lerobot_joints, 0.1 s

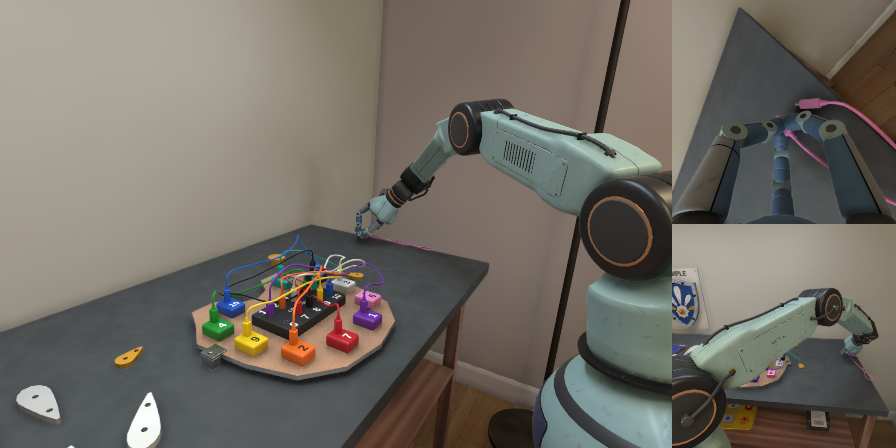R joints 44 62 52 60 44 91, 615 -451 791, 66 8 -75, -74 -10 -66, 2, tips 0 -7 143, 10 2 144, -10 2 144. Torso joints 189. Base. Camera 34 569 1143, 53 -80 -27, -83 -56 3
{"j1.pos": 44.0, "j2.pos": 61.8, "j3.pos": 52.3, "j4.pos": 59.8, "j5.pos": 44.4, "j6.pos": 91.0, "grip.pos": 2, "thumb_x.pos": 0.0, "thumb_y.pos": -6.5, "thumb_z.pos": 142.9, "index_x.pos": 10.1, "index_y.pos": 1.5, "index_z.pos": 143.8, "middle_x.pos": -10.4, "middle_y.pos": 1.9, "middle_z.pos": 143.7, "t1.pos": 188.5, "forward.pos": 0.0, "left.pos": 0.0, "turn_left.pos": 0.0}

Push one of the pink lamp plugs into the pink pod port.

{"j1.pos": 44.2, "j2.pos": 59.6, "j3.pos": 52.6, "j4.pos": 58.1, "j5.pos": 45.7, "j6.pos": 93.2, "grip.pos": 20, "thumb_x.pos": 0.0, "thumb_y.pos": 14.1, "thumb_z.pos": 127.7, "index_x.pos": -23.9, "index_y.pos": -12.5, "index_z.pos": 114.8, "middle_x.pos": 22.5, "middle_y.pos": -12.1, "middle_z.pos": 114.8, "t1.pos": 188.6, "forward.pos": 0.0, "left.pos": 0.0, "turn_left.pos": 0.0}
